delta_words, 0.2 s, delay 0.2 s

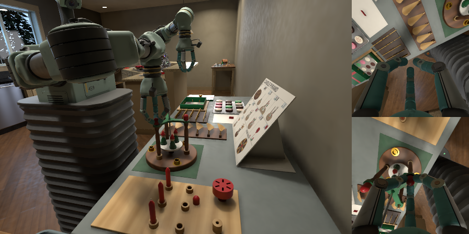R -79 217 606, 0 100 0, -91 0 41, 14, tips 0 -16 146, 14 7 146, -12 7 146. L 47 79 974, 0 100 0, -25 0 -97, 14, tips 0 15 147, 13 -8 147, -13 -8 147. Base. Camera 401, -1 33 94, 100 4 0

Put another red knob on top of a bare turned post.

R up 11 open 10t500494500i504502500m495503500 L right 0 tipaway 0t500500500i500500500m500500500 B500500500
